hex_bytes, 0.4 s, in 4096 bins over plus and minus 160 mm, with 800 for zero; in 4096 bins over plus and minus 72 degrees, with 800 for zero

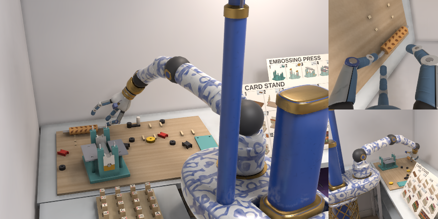R -263 865 1743, -64 77 2, -51 -44 74, 58, tips 0 -23 147, 56 33 147, -19 12 147. Base. Camera 935, 0 43 91, 100 1 0

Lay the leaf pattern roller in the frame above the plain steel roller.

7FE80595181C7DA7FA993800800800800800800800800800800800800
